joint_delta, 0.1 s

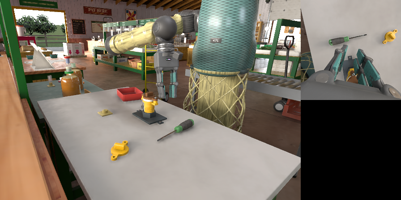R joints 68 37 110 106 -111 -87 23, 759 -51 135, 19 17 -97, 66 -75 0, 29. Torso joints 702. Camera 1374 209 331, -84 -45 -32, -48 88 2

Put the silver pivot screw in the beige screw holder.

R483516514543420472746500
